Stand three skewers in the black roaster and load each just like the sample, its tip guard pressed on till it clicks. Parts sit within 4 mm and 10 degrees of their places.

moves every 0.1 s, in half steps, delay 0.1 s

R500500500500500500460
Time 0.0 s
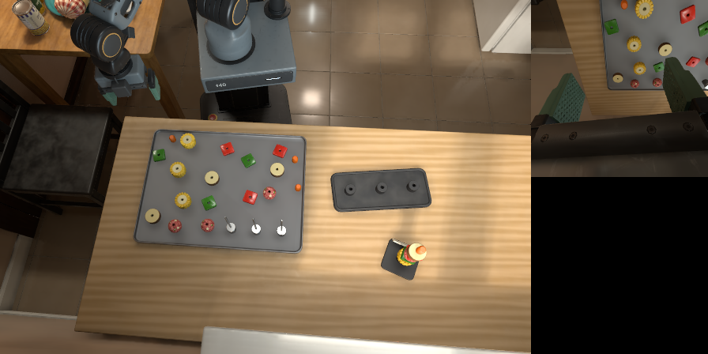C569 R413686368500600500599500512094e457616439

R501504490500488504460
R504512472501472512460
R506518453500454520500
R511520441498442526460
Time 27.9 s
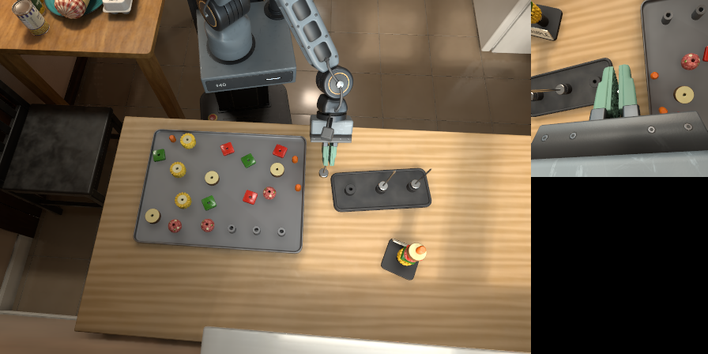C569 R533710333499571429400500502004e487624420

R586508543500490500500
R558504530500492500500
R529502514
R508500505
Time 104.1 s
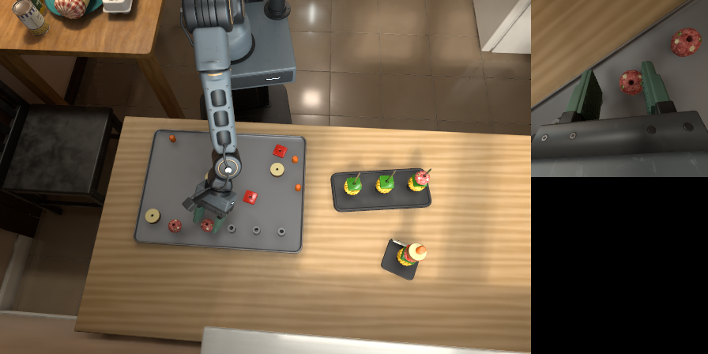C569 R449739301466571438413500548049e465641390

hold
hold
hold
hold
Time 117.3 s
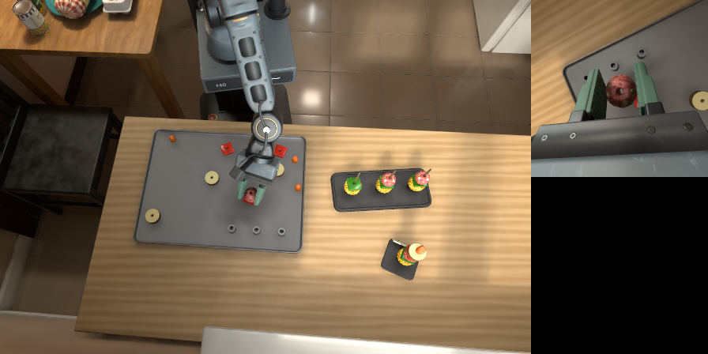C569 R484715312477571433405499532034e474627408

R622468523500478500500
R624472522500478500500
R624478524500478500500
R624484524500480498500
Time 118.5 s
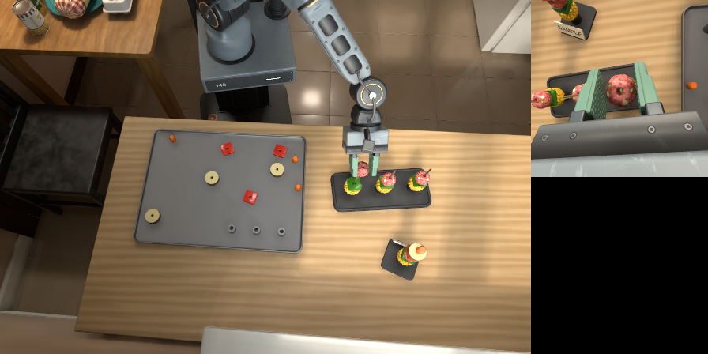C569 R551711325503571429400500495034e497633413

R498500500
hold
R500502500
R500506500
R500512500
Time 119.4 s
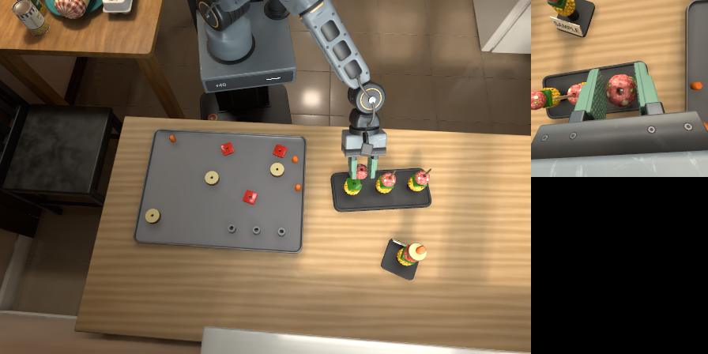C569 R551716325503571429400500495034e499635411

R500562500
R500554500
R500540500
R500528500500500500515
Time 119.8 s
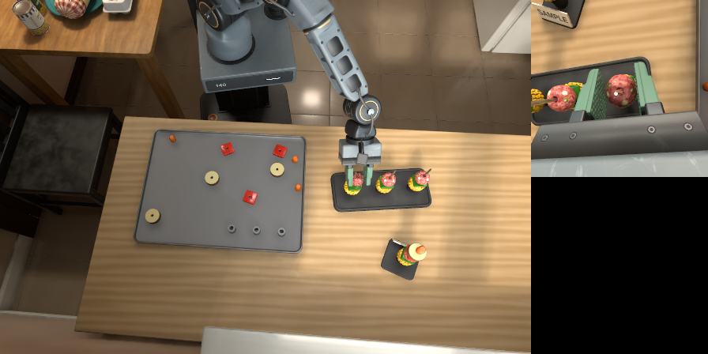C569 R551729325503571429400500495034e503640407

R500514500
hold
hold
hold
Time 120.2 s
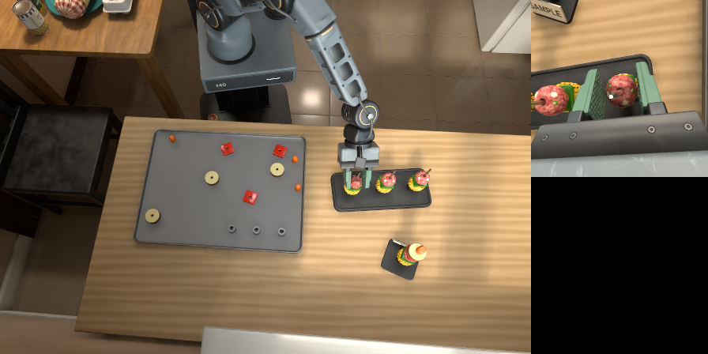C569 R551733325503571429400500495042e504642406

hold
hold
hold
R500474500500500500507
R498444500
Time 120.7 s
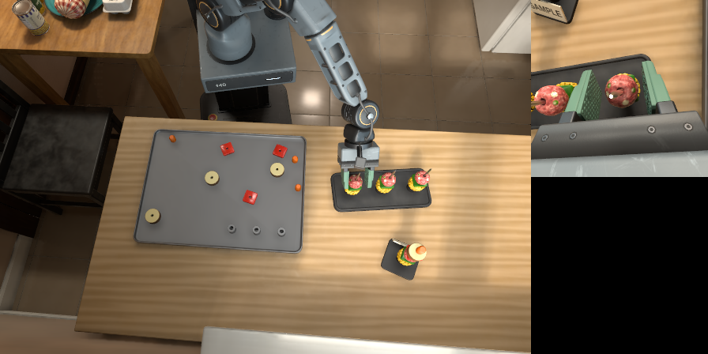C569 R551732325503571429400500495049e504642406

R496414502
R489402507500502500500
R458422525500510500500
R425458546500516500500
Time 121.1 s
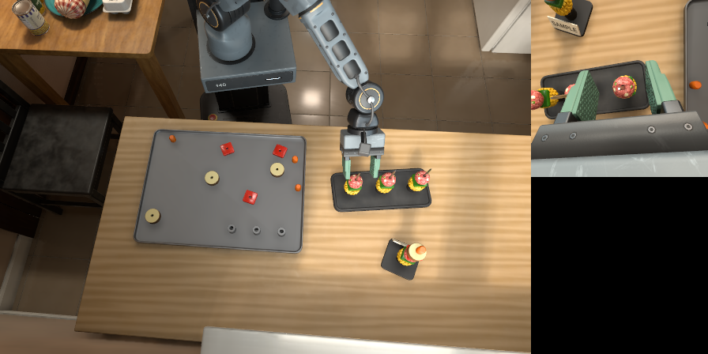C569 R549713326502570429400500497056e498634412

R410504553500520500500
R408540555500522500500
R412560553500524502500
R412566553500524502500
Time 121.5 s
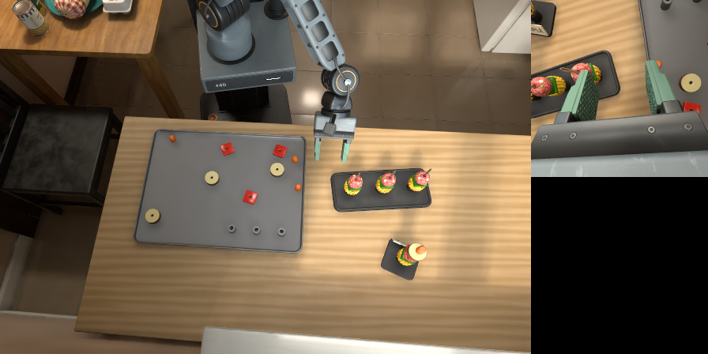C569 R530716338492570429401500512056e490626420

R412568553500524500500
R414568553500524500500
R418566551500524500500
R423562546500524500500
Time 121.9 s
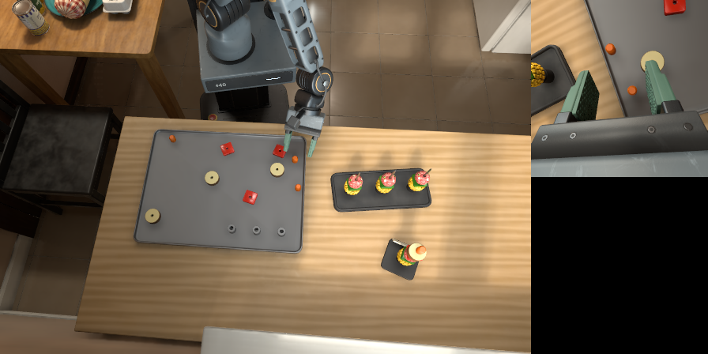C569 R511730350479570432405500530056e488625420

R439548537502520500500
R458532525502514500500
R479518514
R494506504500502502500
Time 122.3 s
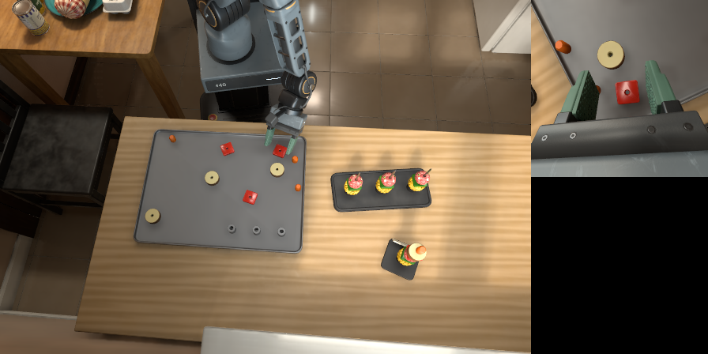C569 R499740357471571436409501542056e490627417

hold
hold
R502516502500500500496
R504534504
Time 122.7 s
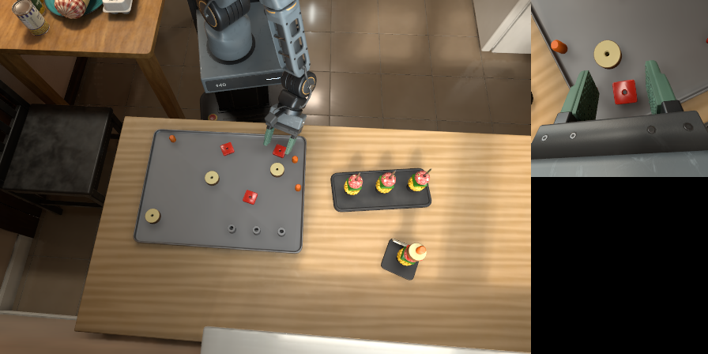C569 R499740357470571436409500542056e490627416

R504540504
R502536502
R502530502
R502524502
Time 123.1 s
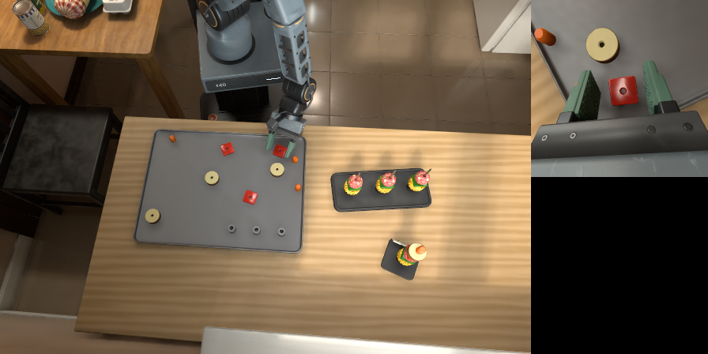C569 R499749358470571436409500542052e495632411

R500512500
hold
hold
R500500500500500500475
hold
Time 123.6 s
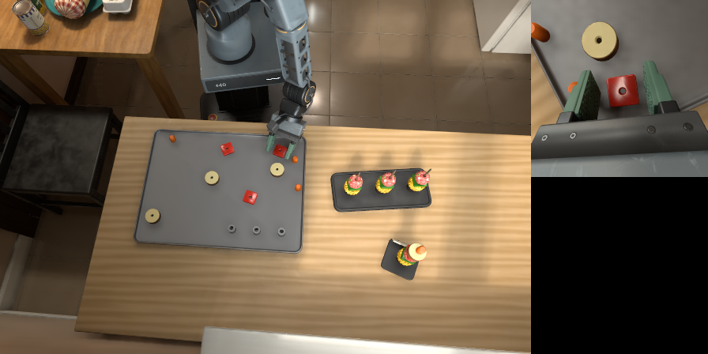C569 R499751358470571436409500542052e497635409

hold
hold
hold
hold
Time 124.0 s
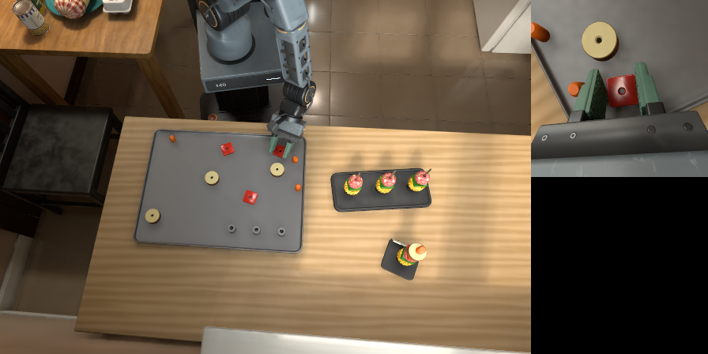C569 R499751358470571436409500542035e497635409

hold
R500500500500500500493
R500500500500500500504
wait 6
R500472500
R506444500500498500500
R524432494500494500500
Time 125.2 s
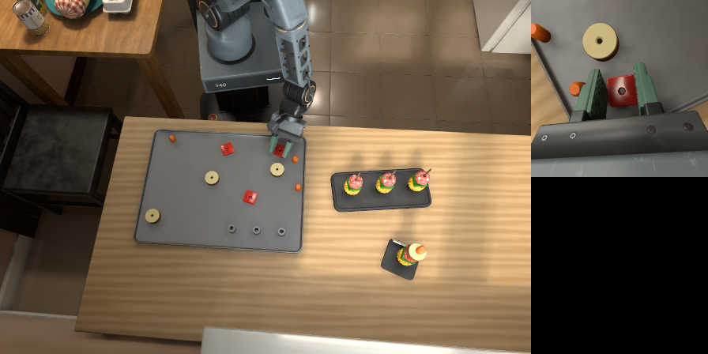C569 R500749358470570436409500542034e496633411

R547430484500490500500
R578434474500484500500
R600438466500478500500
R611442463500478500500
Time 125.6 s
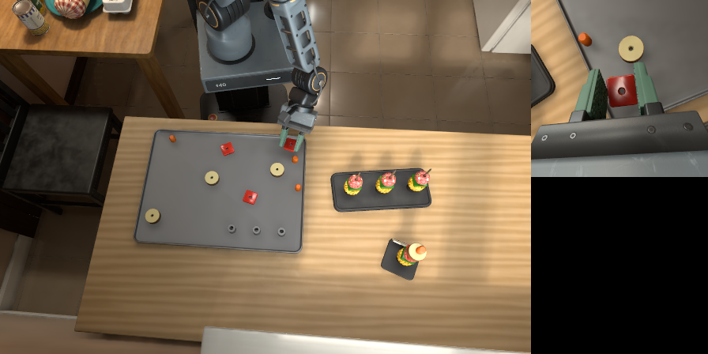C569 R510734354475570434406500535034e491626420

R611442463500480500500
R611444463500480500500
R611448463500480500500
R613450463500482498500
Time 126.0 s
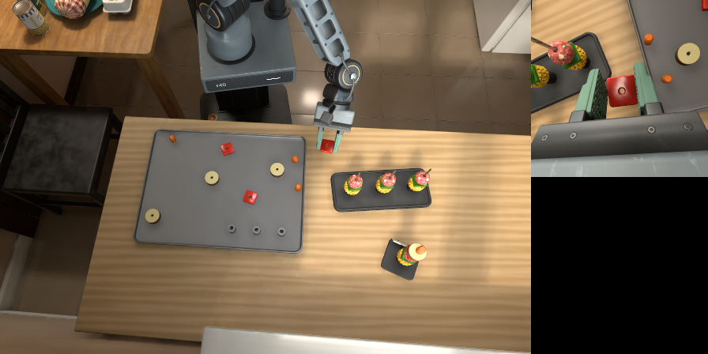C569 R535721346486571431402500520034e494627421

R615454463500484498500
R619462461500484500500
R619470461500486500500
R621478460500486500500
